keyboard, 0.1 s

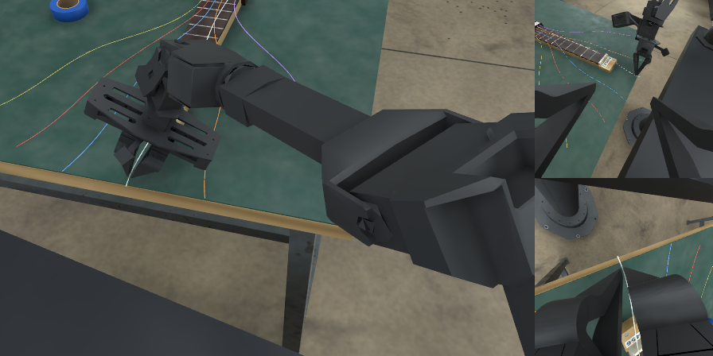R -167 504 430, -44 90 8, -88 -44 18, 3. L -338 357 460, 78 62 7, 3 8 -100, 66. Camera 1380, 0 77 63, 100 0 0

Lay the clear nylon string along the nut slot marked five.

R> d1 f2 s2 z37
